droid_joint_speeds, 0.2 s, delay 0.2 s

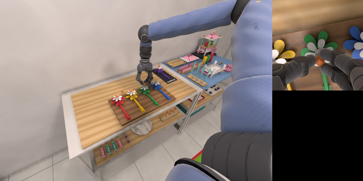R joints 123 53 -132 107 -70 14 -118, 721 -425 125, 0 0 -100, -21 -98 0, 6, tips 0 -14 177, 15 12 178, -15 16 179. Torso joints 632. Base. Head -28 41. Camera 130 -46 660, 66 -35 -66, -47 -89 0

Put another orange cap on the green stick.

[-0.03, -0.01, 0.00, -0.01, 0.02, -0.01, 0.00, 1.00, 0.000, 0.000, 0.000, 0.000, 0.000, 0.000, 0.000, 0.000, 0.000, 0.000, 0.000, 0.000, 0.00, 0.00, 0.00]
